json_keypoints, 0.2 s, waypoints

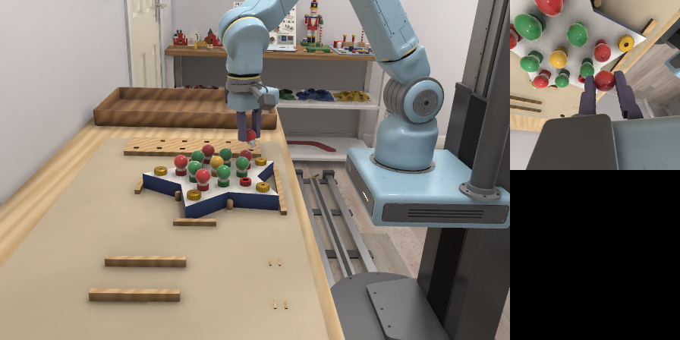R 480 236 888, -4 3 -100, -77 -64 1, 25. Base. Camera 493 1129 1181, -4 -92 -38, -100 3 3
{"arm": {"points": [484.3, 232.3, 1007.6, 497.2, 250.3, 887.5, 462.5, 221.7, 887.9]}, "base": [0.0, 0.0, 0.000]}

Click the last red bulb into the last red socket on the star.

{"arm": {"points": [466.9, 286.4, 1004.3, 489.6, 275.6, 886.5, 474.4, 261.9, 886.6]}}
